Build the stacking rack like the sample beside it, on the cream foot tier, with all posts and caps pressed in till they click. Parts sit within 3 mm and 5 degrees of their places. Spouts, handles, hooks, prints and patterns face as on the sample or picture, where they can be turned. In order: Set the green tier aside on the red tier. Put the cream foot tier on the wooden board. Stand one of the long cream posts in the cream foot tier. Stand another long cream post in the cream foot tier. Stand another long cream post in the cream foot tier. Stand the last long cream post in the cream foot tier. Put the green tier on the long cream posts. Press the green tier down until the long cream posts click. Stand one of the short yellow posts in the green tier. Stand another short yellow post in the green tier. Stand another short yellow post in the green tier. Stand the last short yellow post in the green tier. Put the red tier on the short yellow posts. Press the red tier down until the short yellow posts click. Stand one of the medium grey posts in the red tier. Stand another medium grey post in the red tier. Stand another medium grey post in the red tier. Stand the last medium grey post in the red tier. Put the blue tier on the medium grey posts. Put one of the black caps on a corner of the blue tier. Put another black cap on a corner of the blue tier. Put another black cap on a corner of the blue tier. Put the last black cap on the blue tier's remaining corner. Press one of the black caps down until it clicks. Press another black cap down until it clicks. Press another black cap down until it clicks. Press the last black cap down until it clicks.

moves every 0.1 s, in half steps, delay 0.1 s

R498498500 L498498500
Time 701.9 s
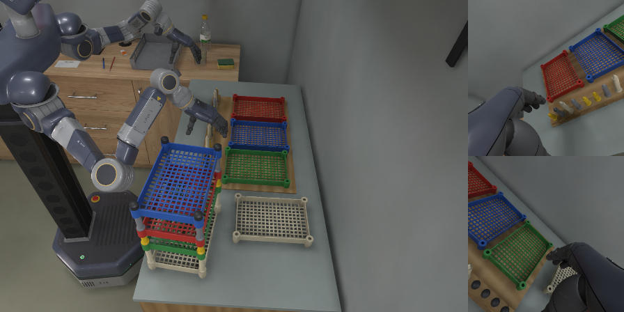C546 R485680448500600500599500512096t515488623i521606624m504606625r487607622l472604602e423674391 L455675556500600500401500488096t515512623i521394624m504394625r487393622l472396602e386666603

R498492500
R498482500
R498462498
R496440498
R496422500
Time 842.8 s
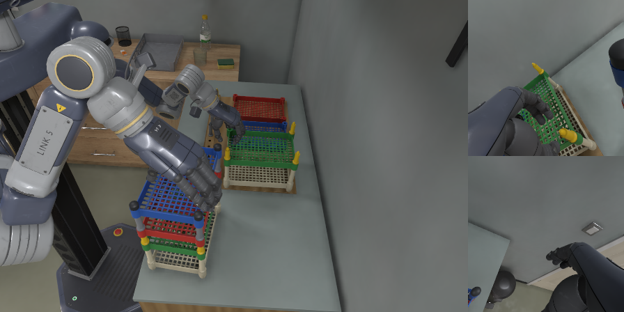C546 R483609331500600500595500470096t515488623i521606624m504606625r487607622l472604602e418618311 L503679440501600500400501506032t515477624i524429625m506430625r490460566l479461560e448683489

L487504608e449516548
L487516612e436524539
L487522610e433524529
L489524606
L489526606502500502500
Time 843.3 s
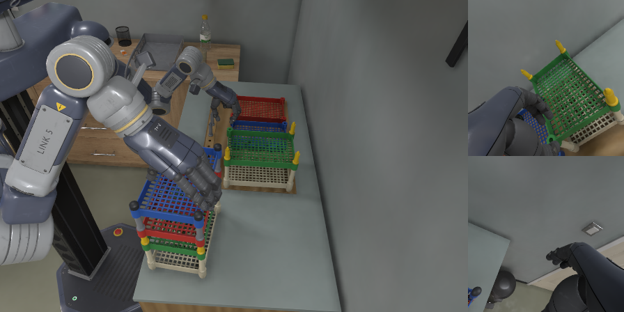C546 R483609331500600500595500470096t515488623i521606624m504606625r487607622l472604602e418618311 L500681469501600499400501506032t515477624i524429625m506430625r490460566l479461560e433689500

L487526608
L487524608
L487524608
L489526608e465502514
L489526608e472498517
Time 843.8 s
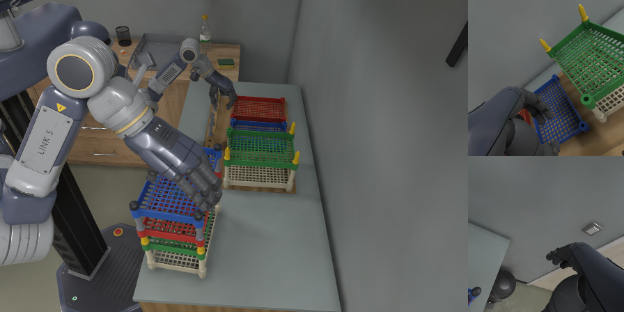C546 R483609331500600500595500470096t515488623i521606624m504606625r487607622l472604602e418618311 L496688498500600500400500506032t515477624i524429625m506430625r490460566l479461560e419693503

L487524606e478494518
L487524606
L487524608
L487524606
L489524606
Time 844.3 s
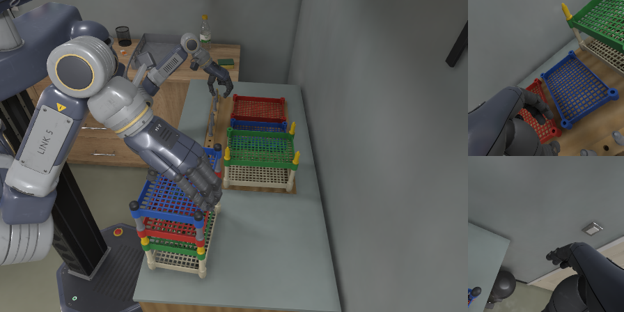C546 R483609331500600500595500470096t515488623i521606624m504606625r487607622l472604602e418618311 L493695525500600500400500506032t515477624i524429625m506430625r490460566l479461560e413691508

L489524606
L487526606
L487528606e500468538
L489532604e504464540
L488538596502498500500e509464533
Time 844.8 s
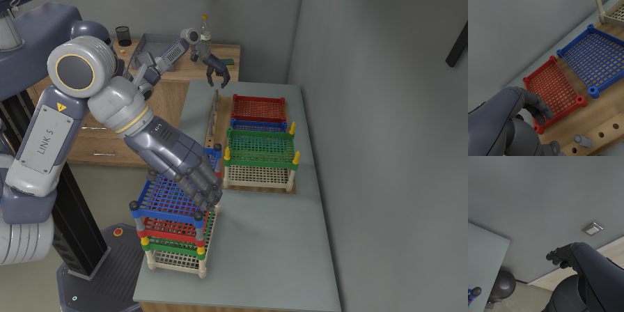C546 R483609331500600500595500470096t515488623i521606624m504606625r487607622l472604602e418618311 L490703558500600500400500506032t515477624i524429625m506430625r490460566l479461560e412684517

L489546586e513466527
L492546563
L495540533
L497524510
L498508500
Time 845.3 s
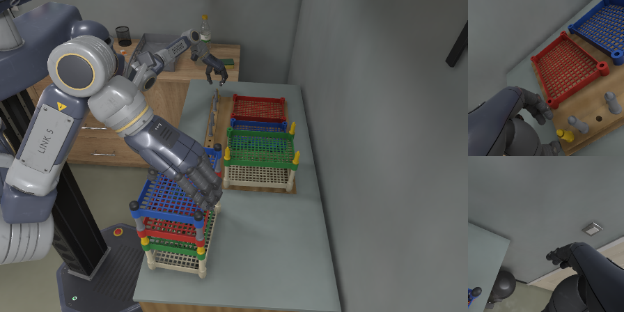C546 R483609331500600500595500470096t515488623i521606624m504606625r487607622l472604602e418618311 L488714578500600500400500505032t515477624i524429625m506430625r490460566l479461560e415676524

hold
hold
hold
hold
hold
L498498496
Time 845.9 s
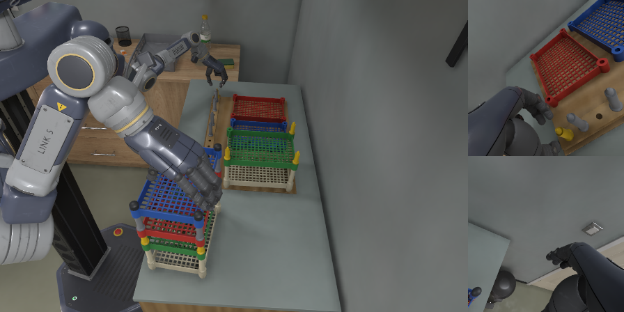C546 R483609331500600500595500470096t515488623i521606624m504606625r487607622l472604602e418618311 L488716578500600501400500505032t515477624i524429625m506430625r490460566l479461560e415676523

hold
hold
hold
L500508496t500495500i500505500m500505500
L502520496
L502532496t500495500i500505500m500505500
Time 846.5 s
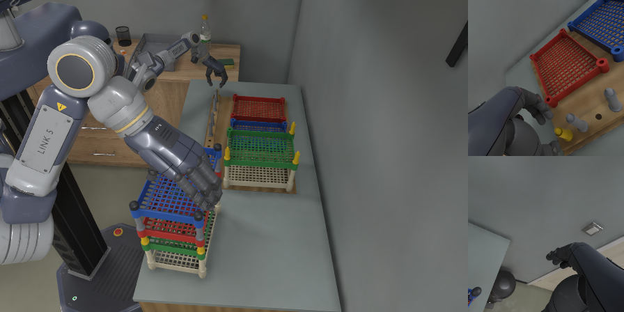C546 R483609331500600500595500470096t515488623i521606624m504606625r487607622l472604602e418618311 L488717578500600501400500505030t515476624i524430625m506431625r490460566l479461560e415677523

L500536498t500496500i500505500m500505500
L498530498t500496500i500505500m500505500
L498520498t500496500i500505500m500505500
L498510498t500496500i500505500m500505500
Lt500496500i500505500m500505500
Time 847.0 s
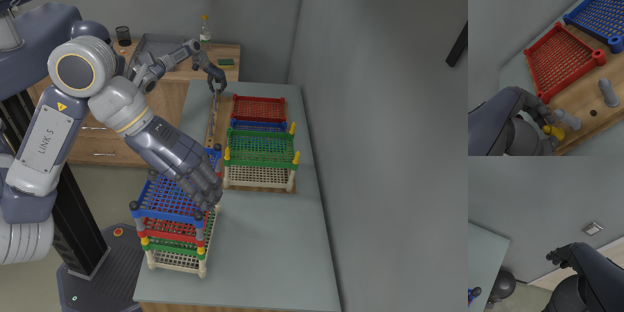C546 R484609331500600500595500470096t515488623i521606624m504606625r487607622l472604602e418618311 L489726578500600501400500505014t515468624i524439625m506439625r490460566l479461560e416678521

Lt500496500i500506500m500505500
Lt500501500i500506500m500500499
Lt500495499i499502499m500502499r500500499
Lt501490497i498502498m500504498r500500497l500500498
L496496500t501489497
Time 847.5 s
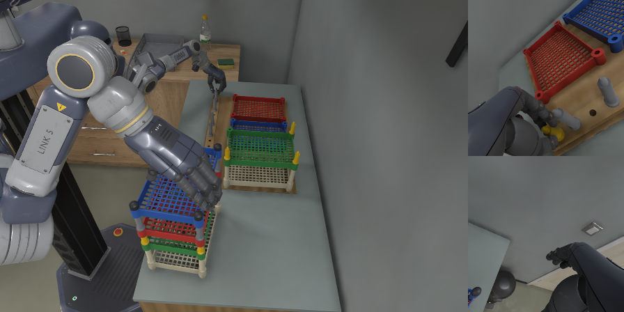C546 R483609331500600500595500470096t515488623i521606624m504606625r487607622l472604602e418618311 L489726577500600501400500505010t515468625i525444626m506442625r490460566l479461560e416679521

L498486500t501491497r500500497l501500497
L498468500i499504499r500500497
L498442498r500500497l501500498
L498420498r500500497l500500498
L498404498
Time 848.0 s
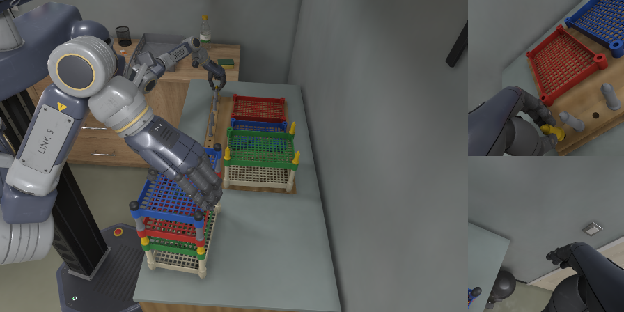C546 R484609331500600500595500470096t515488623i521606624m504606625r487607622l472604602e418618311 L489719578500600501400500505008t515466624i523442626m506442626r490460562l479461556e416678522

L497396494r500500497l500500498e499472524
L500396482
L502402466r500499498l500499498
L504414445i499505498m500505498l500499498
L508428427t500490497r499499499
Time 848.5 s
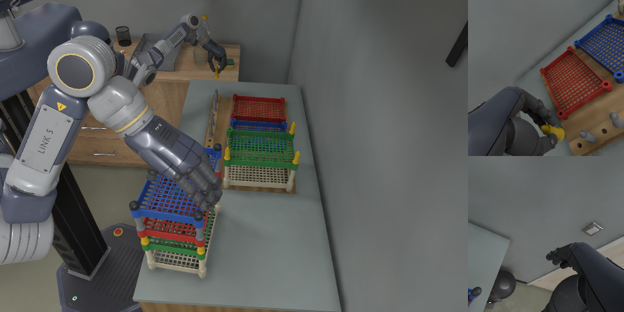C546 R483609331500600500595500470096t515488623i521606624m504606625r487607622l472604602e418618311 L489695575500600501400500505008t515466624i523443626m506442626r491460558l479461553e416672527

L511450412t500489497i499506498m500506497r499499499l500499499
L512466404
L512480398t501489497r500499499l500499499e504524479
L511486396i499505498r500498499
L511490396
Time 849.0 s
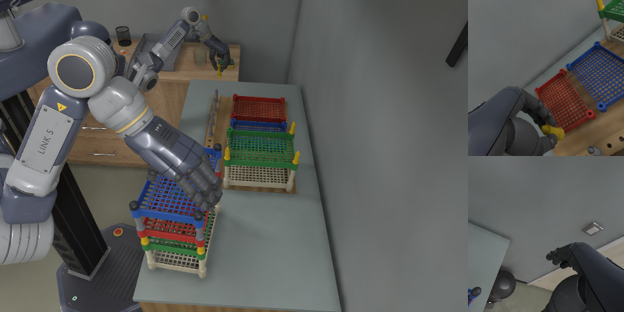C546 R484609331500600500595500470096t515488623i521606624m504606625r487607622l472604602e418618311 L493680550500600501400500505008t515466624i524443625m507442625r490459557l478459551e417677523

L514490398
L513490396
L511490396
L512488398498500500500e520508482
L514488398e524504483
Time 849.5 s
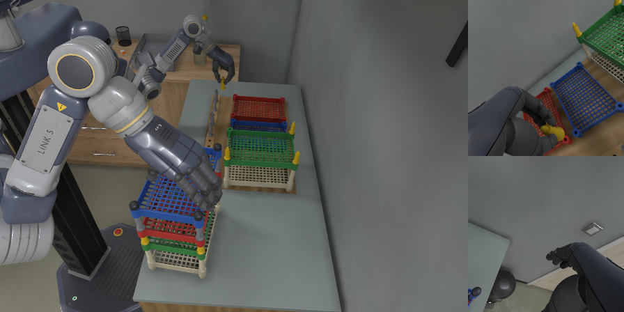C546 R483609331500600500595500470096t515488623i521606624m504606625r487607622l472604602e418618311 L497678524500600501400500505008t515466624i524443625m507443625r490457556l478458551e421683515

L512490398e530502481
L511492396498502500500e534502480
L513494396e536500478
L514500398e536500474
L511514408e527506471
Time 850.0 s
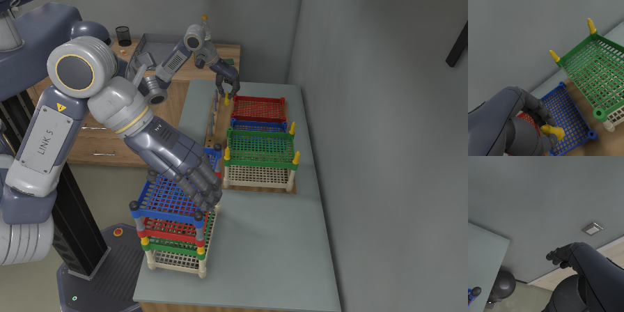C546 R483609331500600500595500470096t515488623i521606624m504606625r487607622l472604602e418618311 L502675493500600500400500506008t515466624i524443625m507443625r490457556l478458551e429683510

L508526423
L503528451
L500524480
L498514496
L498504500
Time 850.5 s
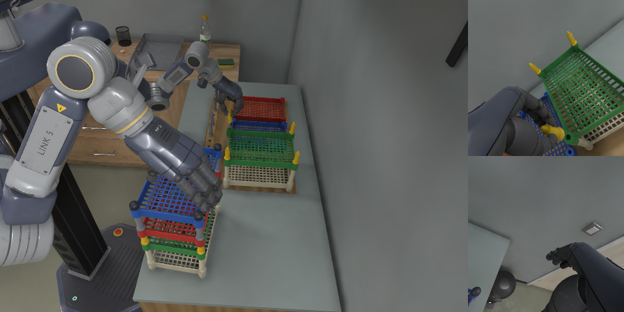C546 R483609331500600500595500470096t515488623i521606624m504606625r487607622l472604602e418618311 L504681475500600500400500506008t515466624i524443625m507443625r490457556l478458551e432686504

hold
hold
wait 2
L496498502
hold
hold
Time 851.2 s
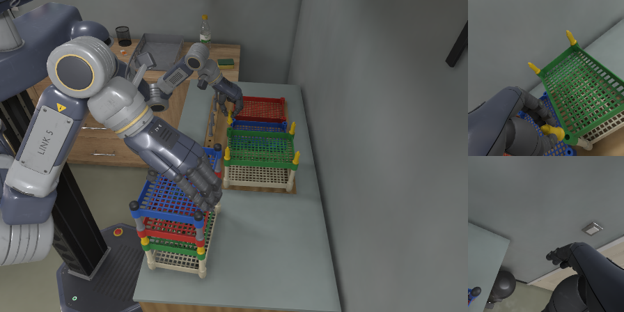C546 R483609331500600500595500470096t515488623i521606624m504606625r487607622l472604602e418618311 L504682476500600500400500506008t515466624i524443625m507443625r490457556l478458551e432687504

hold
L500508500502500498500
L500516500504500498500
L498522500506500499500
L498526498506500499500
L500524500
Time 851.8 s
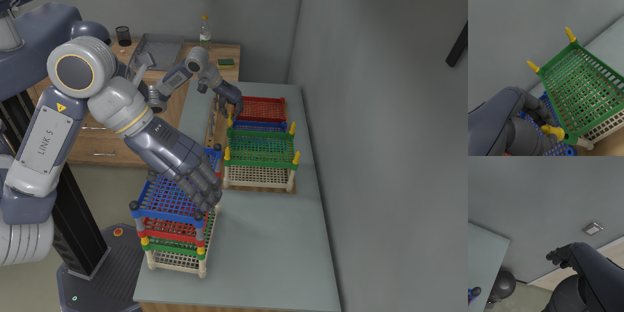C546 R483609331500600500595500470096t515488623i521606624m504606625r487607622l472604602e418618311 L505685476500600502400500506008t515466624i524443625m507443625r490457556l478458551e430689502

L498520500
L498516500
L498514500
hold
hold
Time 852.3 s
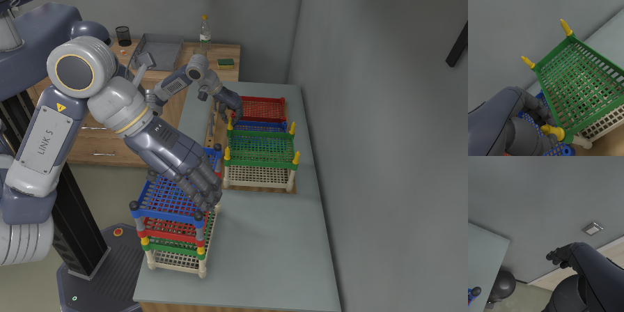C546 R483609331500600500595500470096t515488623i521606624m504606625r487607622l472604602e418618311 L505691476501600504400500506008t515466624i524443625m507443625r490457556l478458551e426692500

hold
Lt501490497i500501500
Lt500502501i501490503m499497501r500501502l500500501
Lt500518503i502473504m500483503r500506525l503506512
L498500500t499534502i499464501m499462502r498483558l503501538
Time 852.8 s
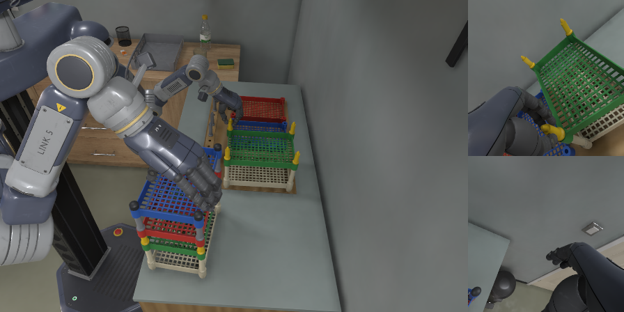C546 R483609331500600500595500470096t515488623i521606624m504606625r487607622l472604602e418618311 L505691476501600504400500506013t515467625i525437627m506441626r490458558l478459552e426692500

Lt500540498i497470497m498459499r496449562l498472554
Li496482497m498473498r497432537l487437539
Lt500516496i497486496m498487497l490443515
Lm499494499r501479498l497464495
Li500494498m500496499r501493499l502488495
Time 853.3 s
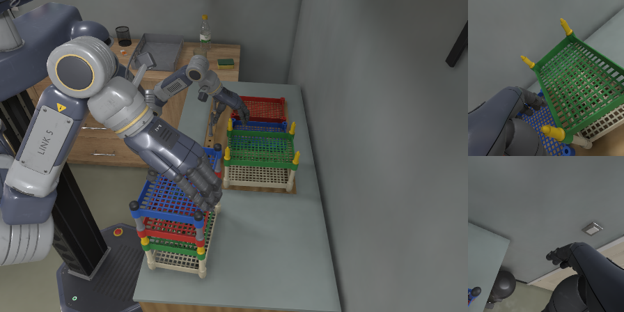C546 R483609331500600500595500470096t515488623i521606624m504606625r487607622l472604602e418618311 L505691476501600504400500506096t515510624i521398625m504397626r487398623l470406607e426692500

hold
hold
Ll500499500
L496494500t500488501i500511501m500507500r500506500l500502501
L496482500t500483501i500516501m500512500r500512500l500507503
L498464500t500485501i500514501m500512500l500506503
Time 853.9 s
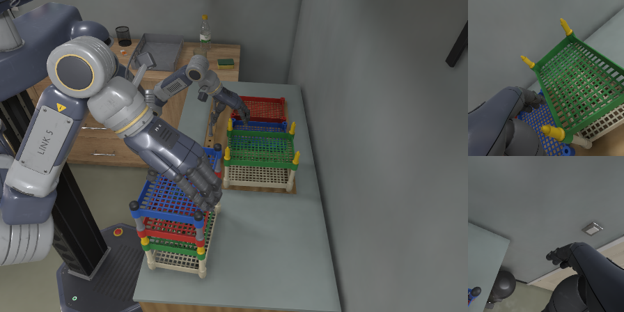C546 R483609331500600500595500470096t515488623i521606624m504606625r487607622l472604602e418618311 L505691476501600504400500506096t515509624i521397625m504395625r488395622l472398604e426692500

L498444502t500487500i500512500m500512500r500510499l500505502e539466524
L499436512t500486500i500512500m500512500r500511500l500510503e541460530
L500448540t500487500i500511500m500512500r500511500l500517503e525468530
L501466568502502496500t500489500i500512500m500512500r500512500l500518502e497482528
L503486588503508490500t500491500i500512500m500512500r500512500l500513500
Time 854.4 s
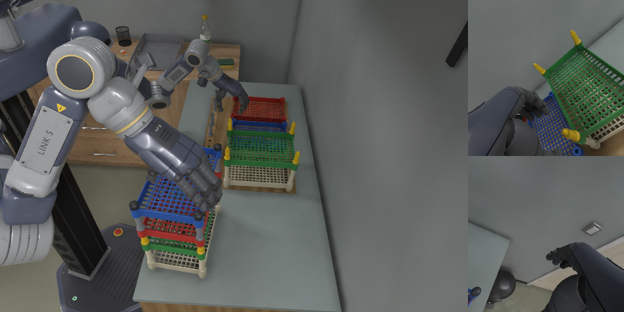C546 R483610331500600500595500470096t515488623i521606624m504606625r487607622l472604602e418618311 L505678480501600504400500506052t515485624i521420626m504416625r488414622l472414609e434684506

L502504600503512486500t500492500i500506500m500512500r500512500l500510500
L503514602503512488500t500499500i500505500m500505500r500511500l500505500
L503514602505510489500t500498500m500505500r500505500l500503500
L504516600503508490500m500501500r500503500
L504516600503508490500t501494499i500503499m500502499e471498515
